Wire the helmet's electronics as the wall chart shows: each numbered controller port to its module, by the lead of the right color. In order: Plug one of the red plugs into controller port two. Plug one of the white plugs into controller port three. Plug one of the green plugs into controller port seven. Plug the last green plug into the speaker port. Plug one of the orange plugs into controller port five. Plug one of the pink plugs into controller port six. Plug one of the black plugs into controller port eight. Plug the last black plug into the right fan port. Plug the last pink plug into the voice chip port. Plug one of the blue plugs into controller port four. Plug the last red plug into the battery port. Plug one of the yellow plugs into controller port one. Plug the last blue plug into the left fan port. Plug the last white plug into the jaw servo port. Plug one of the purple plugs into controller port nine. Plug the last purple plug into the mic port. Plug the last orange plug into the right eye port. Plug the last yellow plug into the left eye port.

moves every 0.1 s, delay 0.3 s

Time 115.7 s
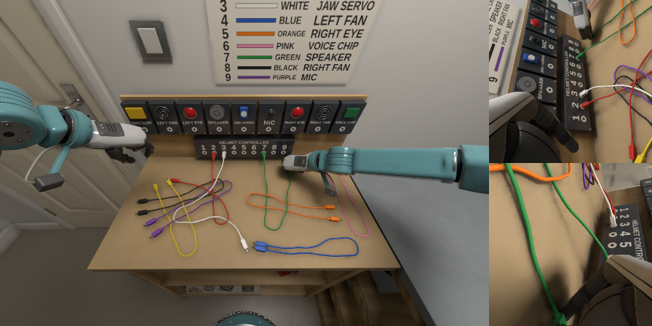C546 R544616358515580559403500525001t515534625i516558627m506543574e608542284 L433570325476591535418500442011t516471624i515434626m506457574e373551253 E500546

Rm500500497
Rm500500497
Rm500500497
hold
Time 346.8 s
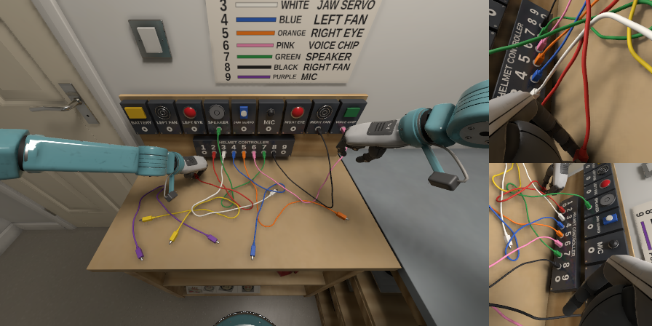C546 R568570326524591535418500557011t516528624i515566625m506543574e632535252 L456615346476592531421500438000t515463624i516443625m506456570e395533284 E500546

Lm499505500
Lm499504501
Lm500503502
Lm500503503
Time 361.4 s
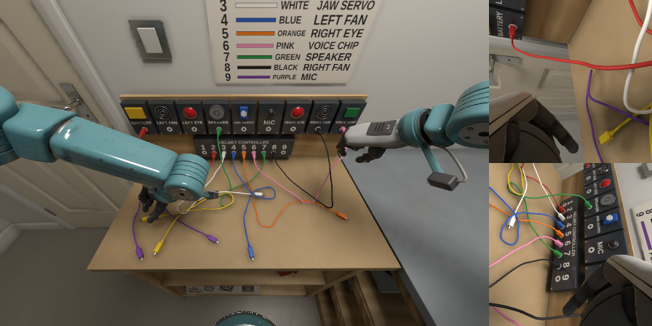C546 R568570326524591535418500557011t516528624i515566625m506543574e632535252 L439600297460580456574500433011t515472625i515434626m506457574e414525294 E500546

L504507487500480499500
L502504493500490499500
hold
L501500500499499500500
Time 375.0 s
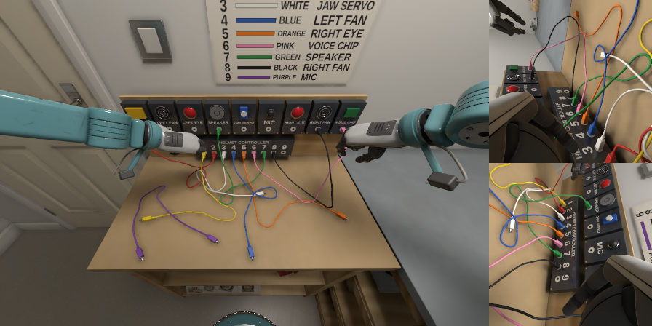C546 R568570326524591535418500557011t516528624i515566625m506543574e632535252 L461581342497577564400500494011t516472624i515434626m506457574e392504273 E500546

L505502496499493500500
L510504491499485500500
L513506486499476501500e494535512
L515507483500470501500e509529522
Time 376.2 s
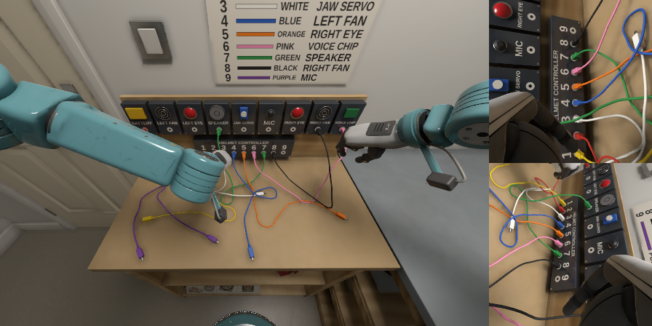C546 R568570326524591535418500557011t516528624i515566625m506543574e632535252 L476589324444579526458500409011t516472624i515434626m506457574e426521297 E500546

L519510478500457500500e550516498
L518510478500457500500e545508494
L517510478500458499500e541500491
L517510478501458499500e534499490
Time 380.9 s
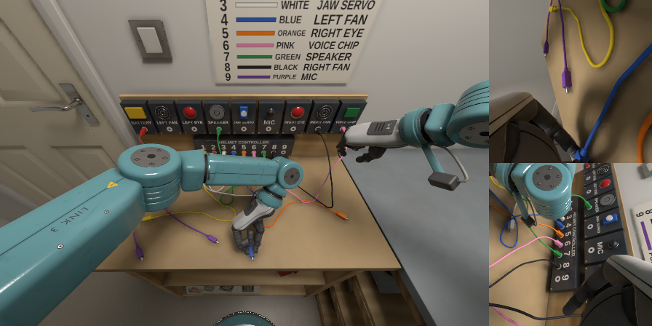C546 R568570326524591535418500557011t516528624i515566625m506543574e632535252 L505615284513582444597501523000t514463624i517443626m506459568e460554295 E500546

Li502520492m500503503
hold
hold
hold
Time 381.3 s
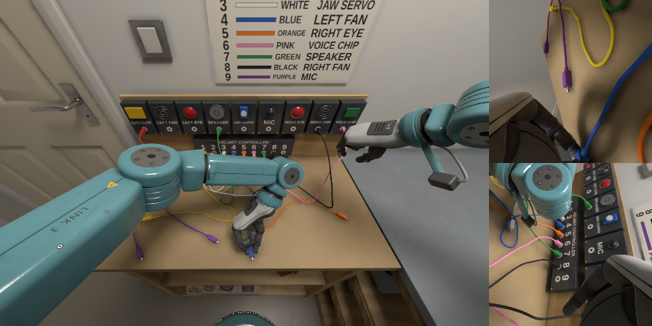C546 R568570326524591535418500557011t516528624i515566625m506543574e632535252 L505615284513582444597501523000t514463624i516443626m505463571e460554295 E500546

hold
L499491501499502500500
L498478503499504499500
L498461509499512499500e507460505
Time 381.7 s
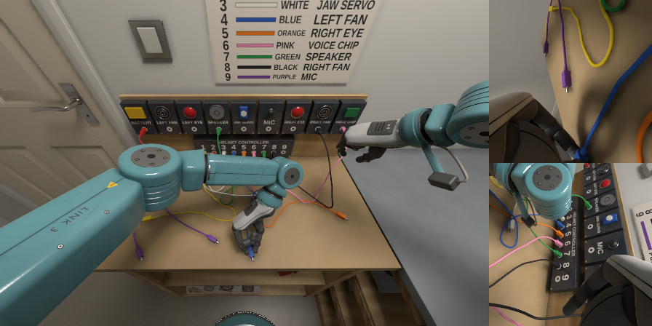C546 R568570326524591535418500557011t516528624i515566625m506543574e632535252 L505615284513582444597500523000t514462623i516442626m505464572e460554295 E500546

L497448514499520500500e519435502
L498442519500527500500e527422492
L497442521500532500500e529425482
L495442522500535500500e524432477
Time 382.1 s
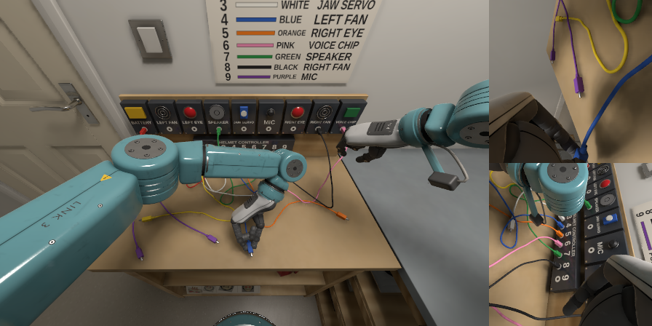C546 R568570326524591535418500557011t516528624i515566625m506543574e632535252 L504603287507581442599500511000t514461623i516441627m505464572e463538296 E500546

L492444521500537500500e512442477
L485451519500540501500e492456486
L477459516499542501500e473465495
L471467514499543500500e457474503
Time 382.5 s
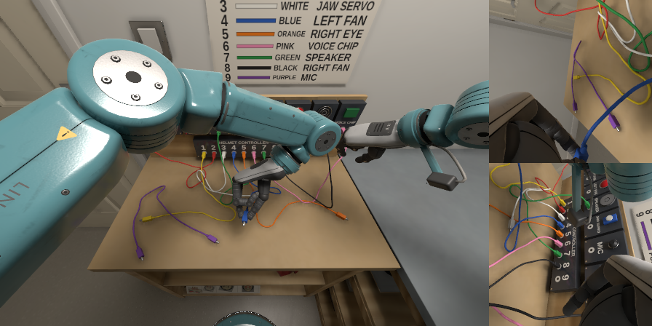C546 R568570326524591535418500557011t516528624i515566625m506543574e632535252 L500579296479581445593500464000t514461623i516441627m505464572e472509288 E500546

L468471513500543500500e448478504
L466474513501542500500e444475497
L465477512500542500500e439473490
L464483512500543500500e431482488
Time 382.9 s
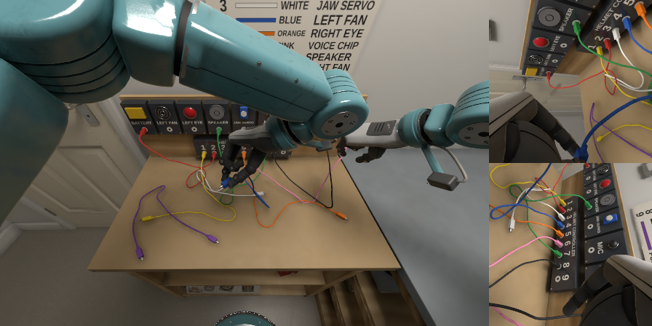C546 R568570326524591535418500557011t516528624i515566625m506543574e632535252 L487561305448581472548500412000t514461623i516441627m505464572e456497287 E500546

L462492513500543500500e423495487
L461504515499542500500e415510485
L460513516499542500500e409524478
L458519517500543500500e405540467
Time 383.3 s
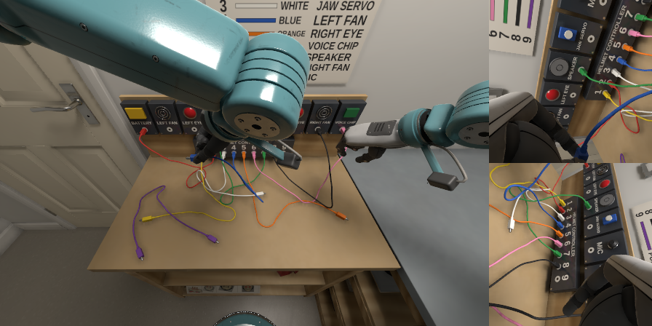C546 R568570326524591535418500557011t516528624i515566625m506543574e632535252 L473553311442581504494501400000t514461623i516441627m505464572e426489283 E500546

L458520518500542500500
L461520518500539500500
L465520520500535500500
L471520523501531500500
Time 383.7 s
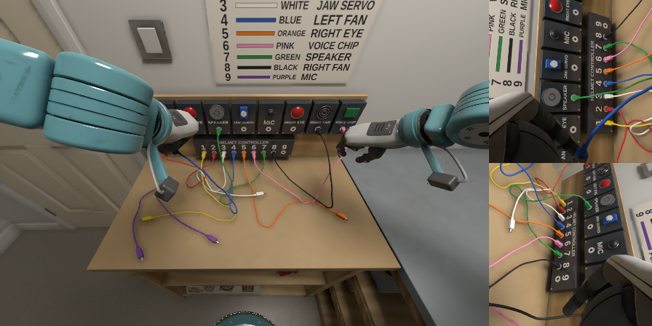C546 R568570326524591535418500557011t516528624i515566625m506543574e632535252 L455560320458581540430500428000t515461623i516441627m505464572e388505269 E500546

L477520526501526500500
L481520528501522500500
L484520531501520500500
L485520538501519500500
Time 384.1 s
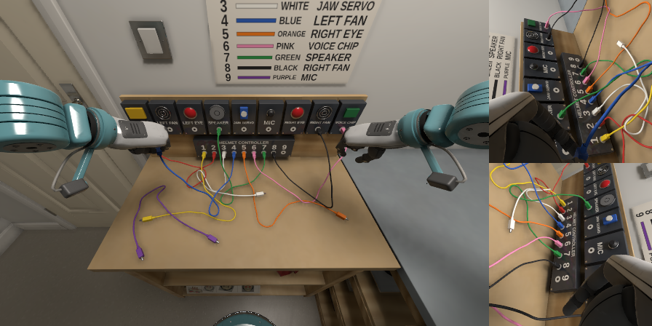C546 R568570326524591535418500557011t516528624i515566625m506543574e632535252 L443569330480581555406500467000t515461623i516441627m505464572e373520254 E500546

L487518541502516500500
L493511533502510500500
L499503521
L501499510
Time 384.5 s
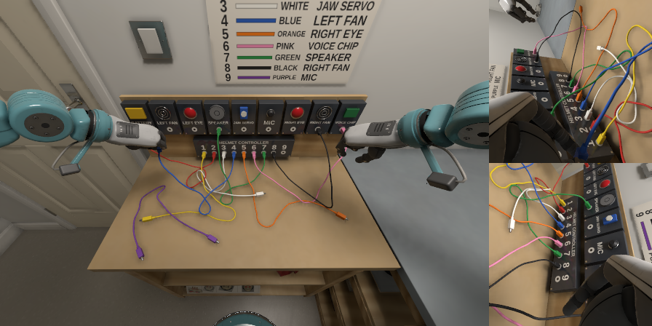C546 R568570326524591535418500557011t516528624i515566625m506543574e632535252 L437577345496581559400500493000t515461623i516441627m505464572e375525260 E500546

hold
hold
hold
hold
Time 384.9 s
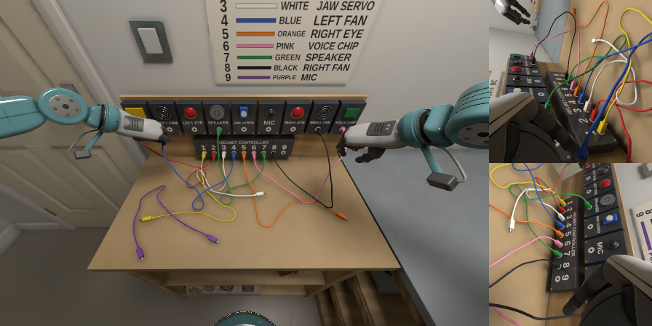C546 R568570326524591535418500557011t516528624i515566625m506543574e632535252 L437578351498580560400500497000t515461623i516441627m505464572e377526264 E500546

hold
L498500509
L496499517501501501500
L498500518i503521492
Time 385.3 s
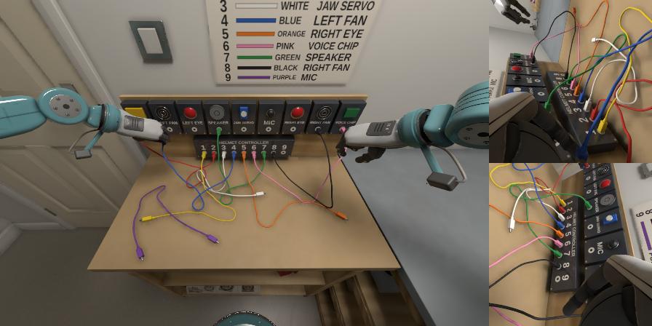C546 R568570326524591535418500557011t516528624i515566625m506543574e632535252 L437578351498580560400500496000t515461623i516441627m505464572e377526264 E500546

L499500515
L500499512
L500499509
L500500507
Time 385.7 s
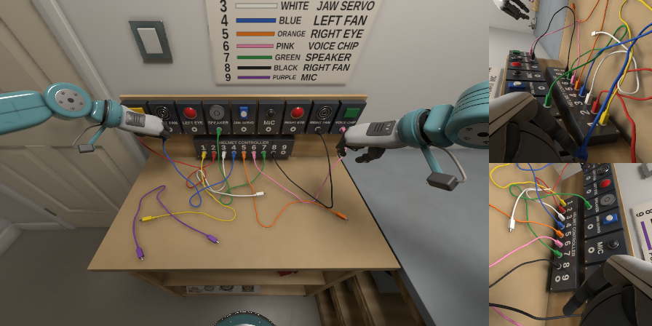C546 R568570326524591535418500557011t516528624i515566625m506543574e632535252 L436578357498580560400499498000t515461623i515440627m505464572e380527268 E500546

L499500506
hold
hold
hold
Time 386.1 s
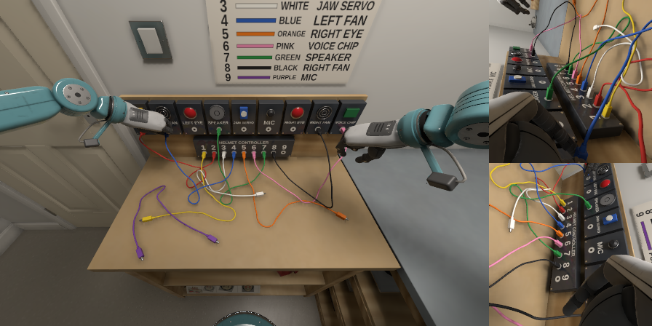C546 R568570326524591535418500557011t516528624i515566625m506543574e632535252 L436578361498580561400499497000t515461623i515440627m505464572e382528271 E500546

hold
L501501502
hold
hold
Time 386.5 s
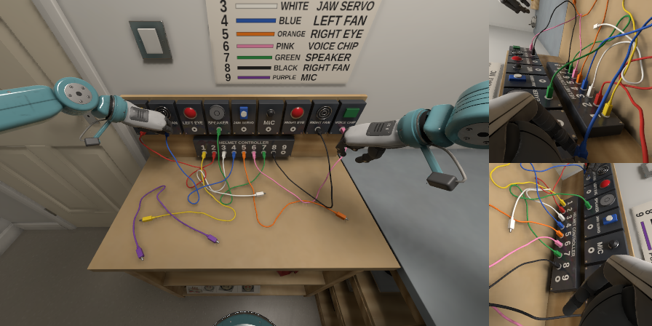C546 R568570326524591535418500557011t516528624i515566625m506543574e632535252 L436578361498580560400499498000t516460623i515440627m505464572e382528271 E500546

L499500502
L498500503500501500500
L497500504500503500500
hold
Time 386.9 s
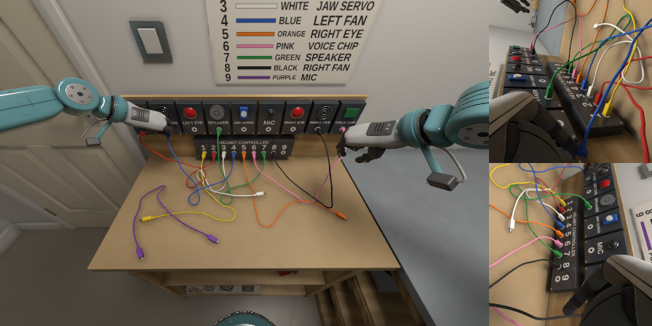C546 R568570326524591535418500557011t516528624i515566625m506543574e632535252 L436578361498580561400499498000t517460623i515439627m505464572e382528271 E500546

L498500504501501500500
hold
hold
hold
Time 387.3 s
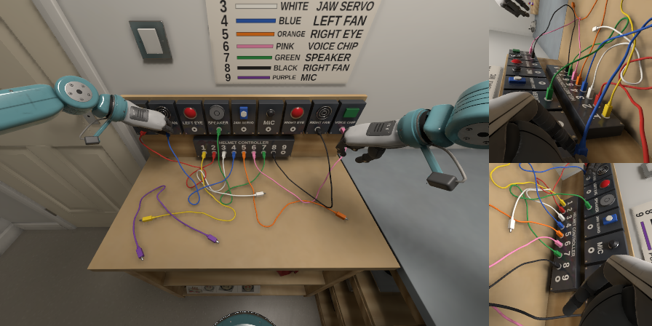C546 R568570326524591535418500557011t516528624i515566625m506543574e632535252 L436578362500580560400500501000t518458622i515439627m505464572e382529272 E500546

hold
hold
hold
hold
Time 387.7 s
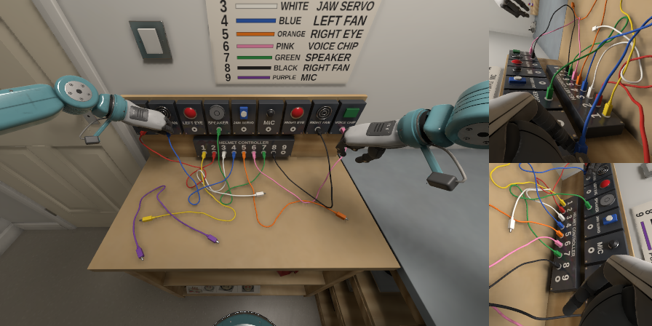C546 R568570326524591535418500557011t516528624i515566625m506543574e632535252 L436578362500579561400500501000t520457622i515438627m505464572e382529272 E500546

hold
hold
hold
hold
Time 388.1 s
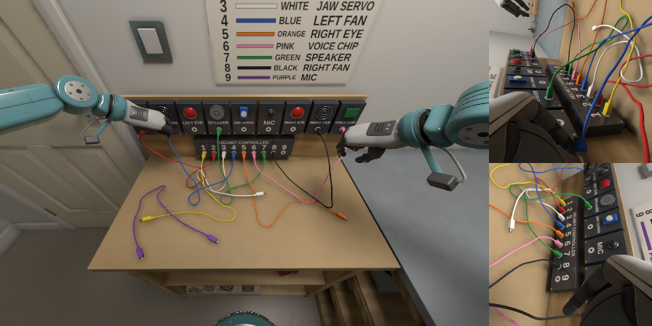C546 R568570326524591535418500557011t516528624i515566625m506543574e632535252 L435578362500579561400499501000t520457622i515438627m505464572e382529272 E500546

hold
hold
hold
hold
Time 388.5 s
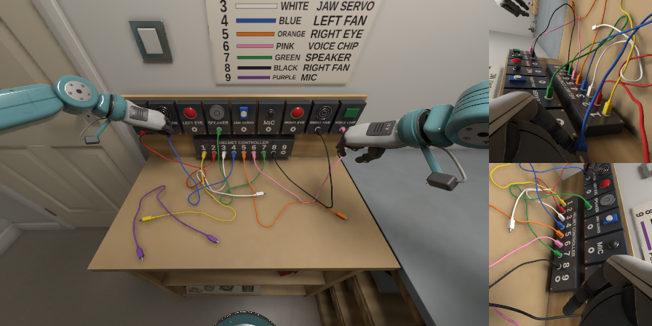C546 R568570326524591535418500557011t516528624i515566625m506543574e632535252 L435578362500579561400499501000t521457622i515438627m505464572e382529272 E500546

hold
hold
hold
hold
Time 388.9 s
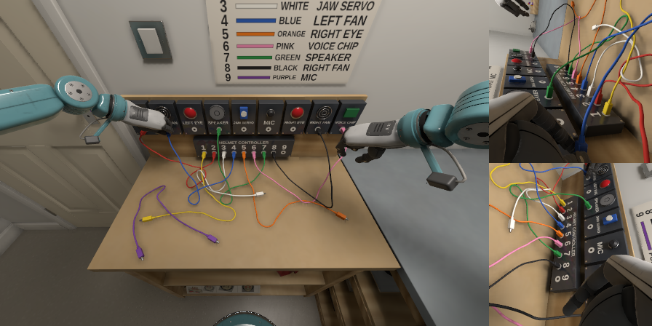C546 R568570326524591535418500557011t516528624i515566625m506543574e632535252 L435578362500579561400499501000t521457622i515438627m505464572e382529272 E500546

hold
hold
hold
hold
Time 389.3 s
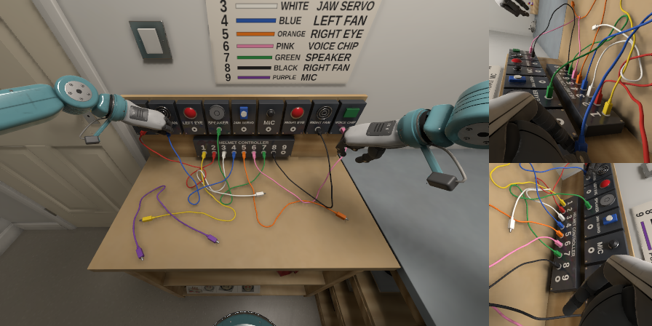C546 R568570326524591535418500557011t516528624i515566625m506543574e632535252 L435578362500579561400499501000t521457622i515438627m505464572e382529272 E500546

hold
hold
hold
hold
hold
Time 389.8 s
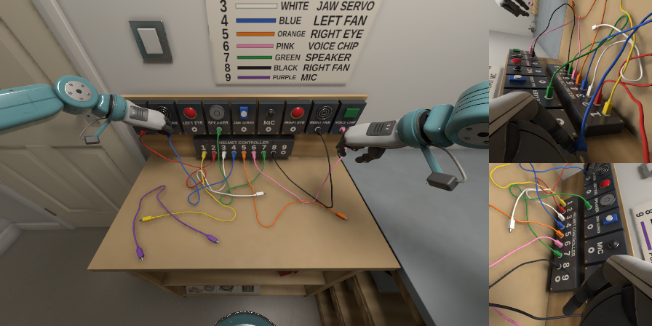C546 R568570326524591535418500557011t516528624i515566625m506543574e632535252 L435578362500579561400499501000t521457622i515438627m505464572e382529272 E500546

hold
hold
hold
L500501495
L500501490499501500500
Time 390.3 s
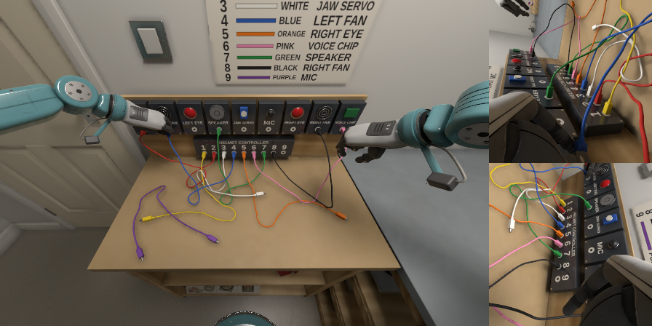C546 R568570326524591535418500557011t516528624i515566625m506543574e632535252 L435578362500579561400499501000t521457622i515438627m505464572e382529272 E500546

L499500488498507500500
L499500489497513500500
L498501494497515500500
L499500498498513500500e507501510
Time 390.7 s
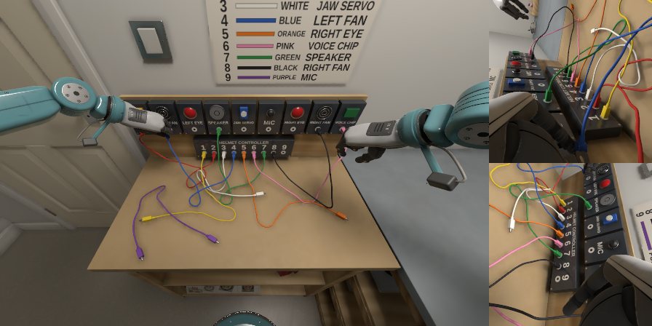C546 R568570326524591535418500557011t516528624i515566625m506543574e632535252 L435578359502580560400499505000t521457622i515438627m505464572e381529270 E500546

L500500500498507500500
L501499500499502500500
L500500500
hold
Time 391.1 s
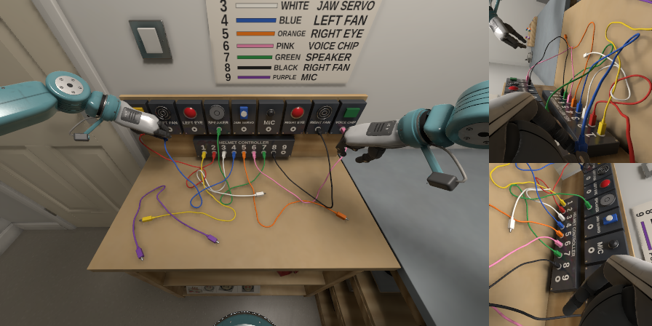C546 R568570326524591535418500557011t516528624i515566625m506543574e632535252 L435578357513582556402500522000t521457622i515438627m505464572e383530272 E500546

hold
hold
hold
hold
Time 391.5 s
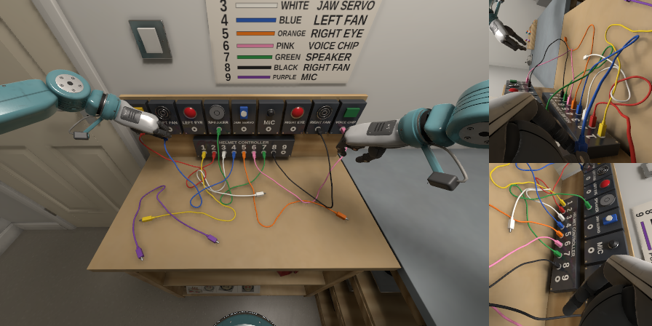C546 R568570326524591535418500557011t516528624i515566625m506543574e632535252 L435578357513582556402500522000t521457622i515438627m505464572e383530272 E500546

hold
hold
hold
hold
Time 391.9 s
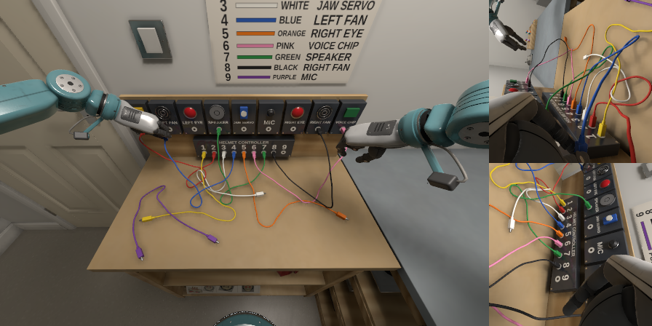C546 R568570326524591535418500557011t516528624i515566625m506543574e632535252 L435578357513582556402500522000t521457622i515438627m505464572e383530272 E500546

hold
hold
hold
hold
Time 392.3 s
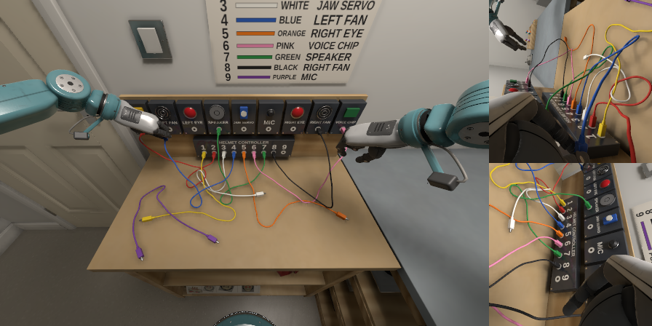C546 R568570326524591535418500557011t516528624i515566625m506543574e632535252 L435578357513582556402500522000t521457622i515438627m505464572e383530272 E500546

hold
hold
hold
hold
hold
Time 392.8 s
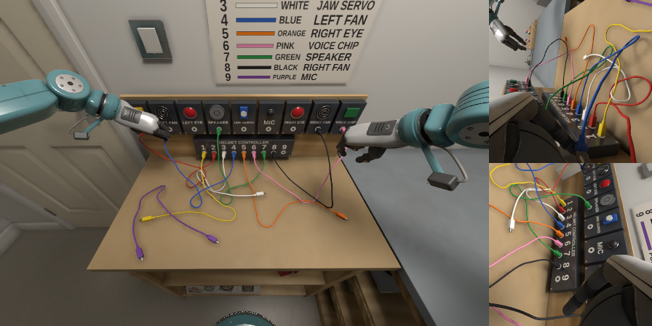C546 R568570326524591535418500557011t516528624i515566625m506543574e632535252 L435578357513582556402500522000t521457622i515438627m505464572e383530272 E500546

hold
hold
hold
hold
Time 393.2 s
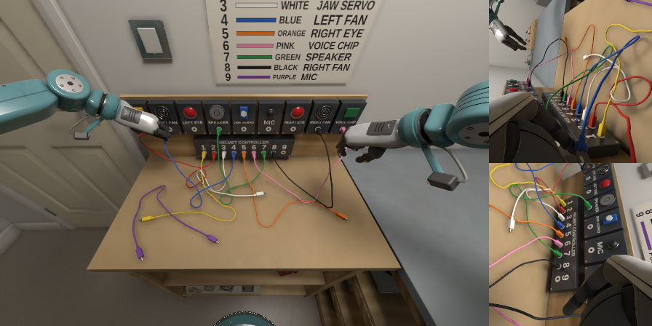C546 R568570326524591535418500557011t516528624i515566625m506543574e632535252 L435578357513582556402500522000t521457622i515438627m505464572e383530272 E500546

hold
hold
L499499501500505500500
L499499503501509500500
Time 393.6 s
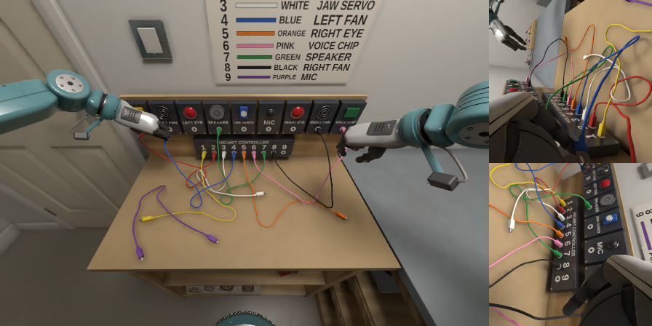C546 R568570326524591535418500557011t516528624i515566625m506543574e632535252 L435578357513582556402500522000t521457622i515438627m505464572e383530272 E500546

L499500506501510500500
L499500507500509500500
L500500507500505500500
L500499506
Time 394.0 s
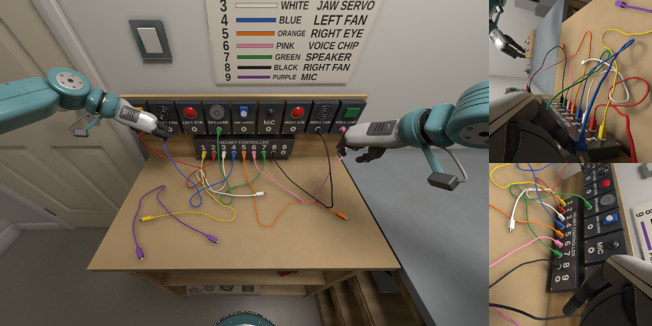C546 R568570326524591535418500557011t516528624i515566625m506543574e632535252 L435578358518582555405500532000t521457622i515438627m505464572e385532275 E500546

L500500506
L500500506
L500500506
L499500505
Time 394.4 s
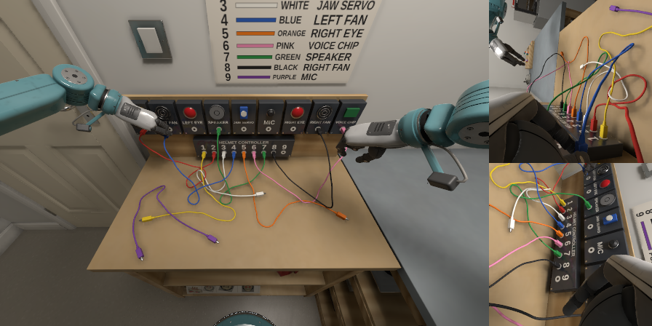C546 R568570326524591535418500557011t516528624i515566625m506543574e632535252 L435578361521582554407500536000t521457622i515438627m505464572e388532279 E500546

hold
hold
L500500501
hold
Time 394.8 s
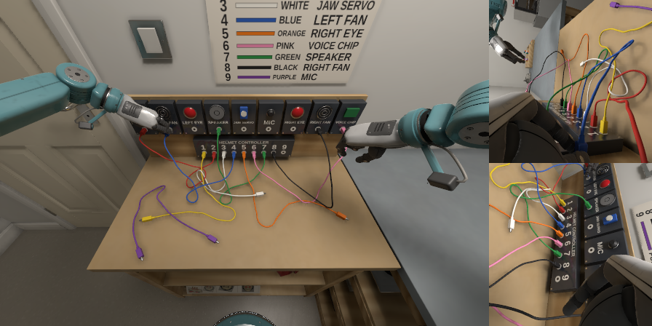C546 R568570326524591535418500557011t516528624i515566625m506543574e632535252 L435578363521582554407500536000t521457622i515438627m505464572e390533280 E500546

hold
hold
hold
L499501503500498500500
L498501505500497500500
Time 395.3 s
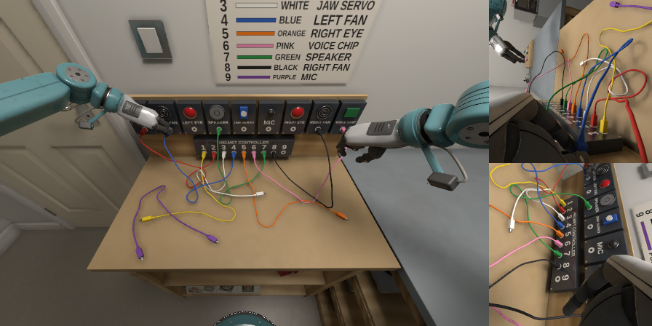C546 R568570326524591535418500557011t516528624i515566625m506543574e632535252 L435578363521582554407500536000t521457622i515438627m505464572e390533280 E500546

L497502506500497500500
L497502507
L497501507
L497501507
